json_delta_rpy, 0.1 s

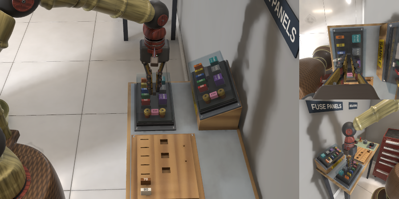R 462 367 75, 0 0 -100, 99 13 0, 11. Camera 548 -599 906, -8 73 -68, 99 10 0

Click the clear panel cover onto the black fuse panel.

{"arm": {"position": {"x": 0.0, "y": 0.1, "z": 2.6}, "grip": 0.00}}
